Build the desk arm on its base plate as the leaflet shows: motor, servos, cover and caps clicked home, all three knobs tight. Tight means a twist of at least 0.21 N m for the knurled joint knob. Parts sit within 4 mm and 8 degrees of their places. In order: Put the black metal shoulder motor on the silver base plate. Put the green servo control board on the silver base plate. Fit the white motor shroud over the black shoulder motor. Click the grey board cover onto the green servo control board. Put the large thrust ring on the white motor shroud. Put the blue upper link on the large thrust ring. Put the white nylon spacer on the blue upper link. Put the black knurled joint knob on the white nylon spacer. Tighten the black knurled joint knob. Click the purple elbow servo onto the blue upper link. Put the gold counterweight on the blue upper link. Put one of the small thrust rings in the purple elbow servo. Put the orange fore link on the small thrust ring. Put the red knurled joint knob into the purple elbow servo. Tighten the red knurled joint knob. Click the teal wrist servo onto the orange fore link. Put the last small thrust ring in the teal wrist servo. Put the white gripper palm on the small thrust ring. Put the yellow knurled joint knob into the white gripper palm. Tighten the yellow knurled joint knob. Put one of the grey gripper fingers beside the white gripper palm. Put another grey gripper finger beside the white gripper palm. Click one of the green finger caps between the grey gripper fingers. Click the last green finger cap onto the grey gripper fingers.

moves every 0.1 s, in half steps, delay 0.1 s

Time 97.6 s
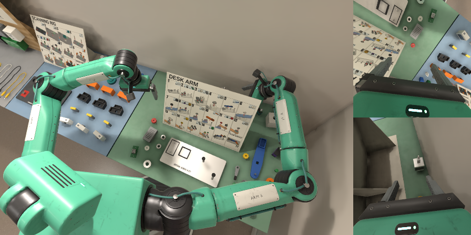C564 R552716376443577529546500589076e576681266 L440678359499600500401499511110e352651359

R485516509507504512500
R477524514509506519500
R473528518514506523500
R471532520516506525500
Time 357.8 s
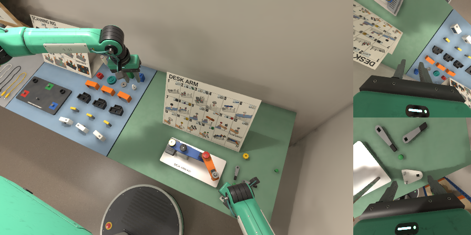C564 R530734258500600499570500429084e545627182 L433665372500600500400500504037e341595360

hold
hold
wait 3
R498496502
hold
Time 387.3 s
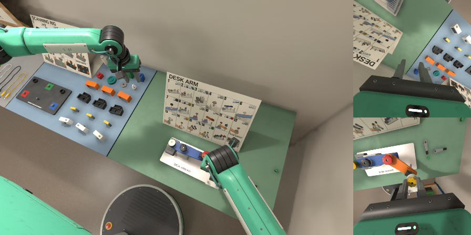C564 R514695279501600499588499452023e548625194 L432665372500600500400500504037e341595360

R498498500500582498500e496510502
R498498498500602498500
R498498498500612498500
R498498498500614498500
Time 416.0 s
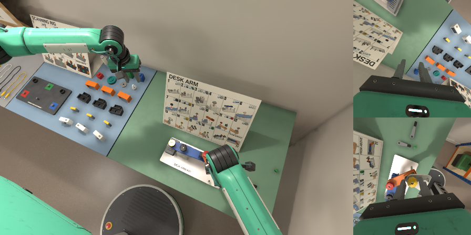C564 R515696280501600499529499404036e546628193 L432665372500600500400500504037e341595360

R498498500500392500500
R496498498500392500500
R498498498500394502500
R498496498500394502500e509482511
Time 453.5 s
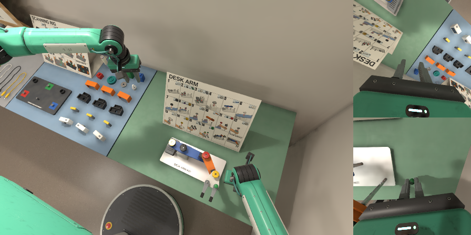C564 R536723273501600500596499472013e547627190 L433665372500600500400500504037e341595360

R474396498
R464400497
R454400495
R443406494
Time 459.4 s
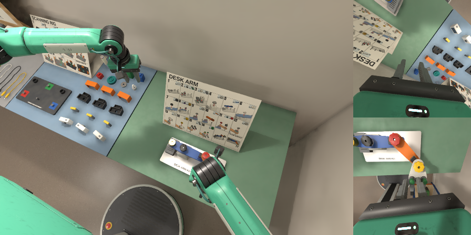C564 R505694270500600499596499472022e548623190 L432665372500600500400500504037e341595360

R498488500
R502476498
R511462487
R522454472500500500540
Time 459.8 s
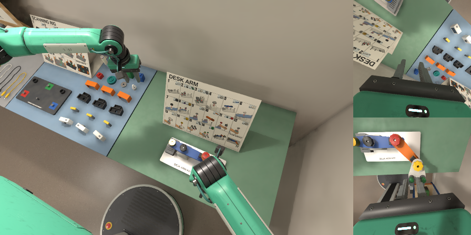C564 R506690270500600499596499472022e549620189 L432665372500600500400500504037e341595360

R539452453500500500540
R552456436500500500540
R559466428500500500522
R559476428
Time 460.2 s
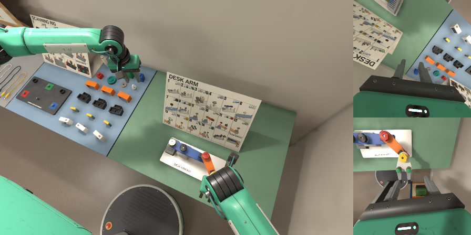C564 R516681258500600499596499472070e551601175 L433665372500600500400500504037e341595360

R550482440
R535488457
R518494477
R505498490
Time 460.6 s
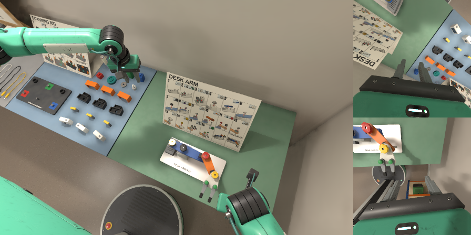C564 R525679249500600499596499472070e549585168 L432665372500600500400500504037e341595360

hold
R498498498
R498498500500500500467
R493500511502498500500
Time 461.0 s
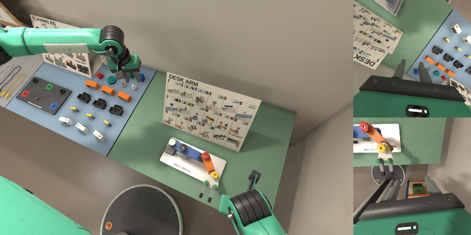C564 R525679248500600499596500472068e549584168 L433665372500600500400500504037e341595360

R486504523500494500500
R479510544500488498500
R474516560500482498500
R469520570502480500500
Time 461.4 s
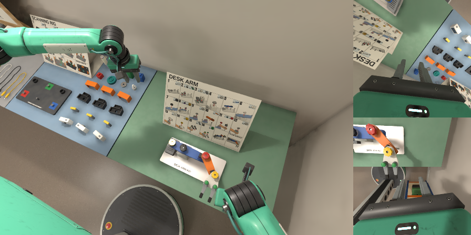C564 R522681257501600499598499480037e550597173 L432665372500600500400500504037e341595360

R467526577502478500500
R467528573500478500500
R469528568500480498500
R476524554502484498500
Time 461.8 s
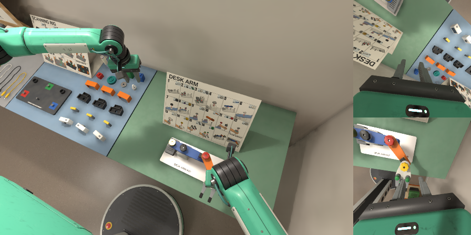C564 R515687272500600500600499495037e550617187 L433665372500600500400500504037e341595360

R483518537502490500500
R489508519500494500500
R494502506
hold
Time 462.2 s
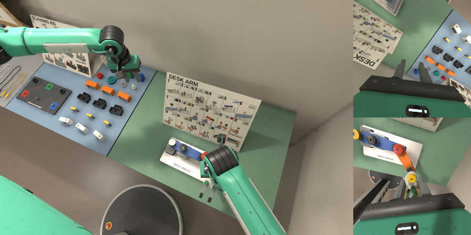C564 R513690278501600500600499500037e549623193 L432665372500600500400500504037e341595360

hold
R496512498
R496524498e498506506
R498526498
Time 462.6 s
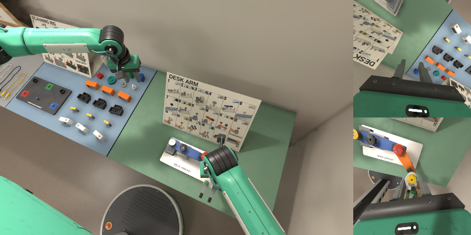C564 R513693277501600499600499500037e548624193 L432665372500600500400500504037e341595360

R500518500502502500500
R496512498
R496502498
hold
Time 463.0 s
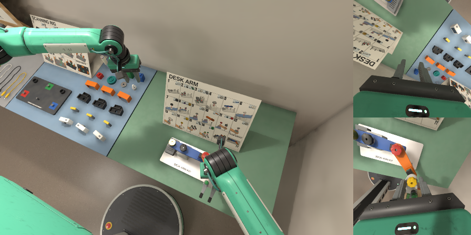C564 R513696278500600500600500499037e548624193 L432665372500600500400500504037e341595360

R498496498500500500463
hold
R498498500
hold
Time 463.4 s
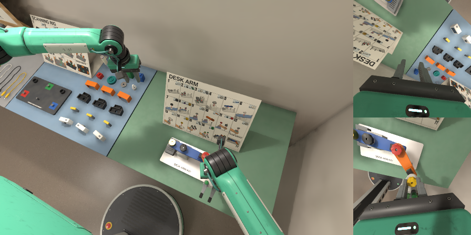C564 R513696277500600500600500500023e548624193 L432665372500600500400500504037e341595360

hold
R500498502
hold
R502498504
R504498506
R502498506502500498500
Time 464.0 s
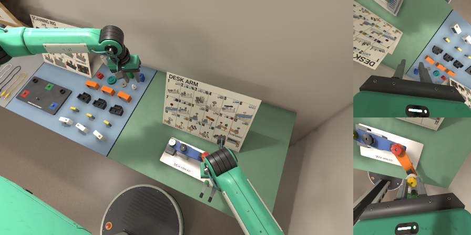C564 R514696278500600500600500500023e548624193 L432665372500600500400500504037e341595360

hold
R500498502
hold
hold
R500498500500502498514
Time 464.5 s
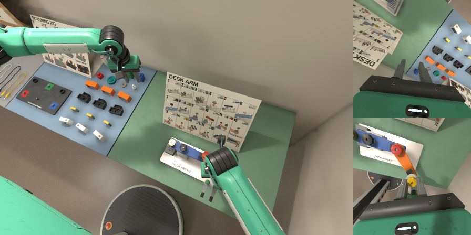C564 R514696278500600500600500501023e548624193 L432665372500600500400500504037e341595360

hold
hold
hold
R496492498
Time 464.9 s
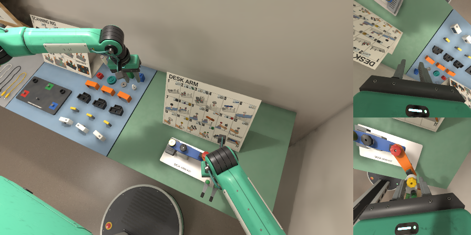C564 R514696279501600500600499500037e548624194 L433665372500600500400500504037e341595360

R494478496
R482464499500498502500
R466454502
R444452506500500500533
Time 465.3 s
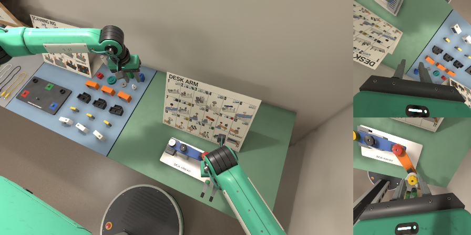C564 R512691279500600500600500501037e549623194 L433665372500600500400500504037e341595360

R421456510
R407464513
R403472515
R417482512
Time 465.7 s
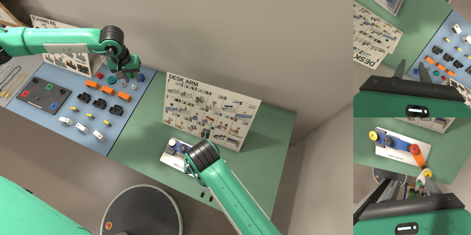C564 R496682281501600500600499501070e546631205 L432665372500600500400500504037e341595360

R434488507
R460492503
R480496499
hold
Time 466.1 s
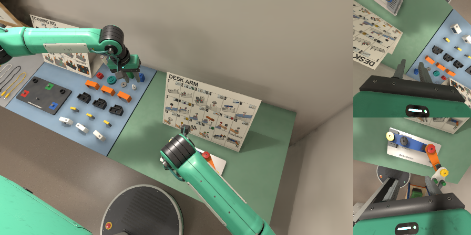C564 R484680283501600500600499500070e543637212 L432665372500600500400500504037e341595360

R498500498
hold
hold
hold
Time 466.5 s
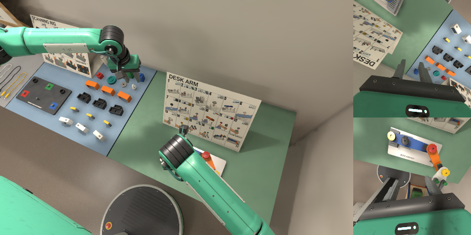C564 R484680283500600500600500500070e543637212 L432665372500600500400500504037e341595360

hold
hold
hold
hold
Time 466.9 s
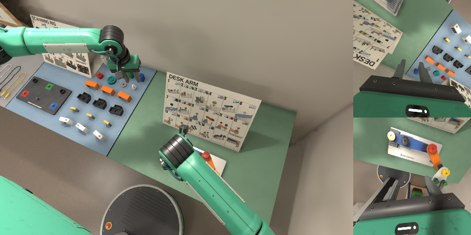C564 R484680283500600500600500500070e543637212 L432665372500600500400500504037e341595360

done
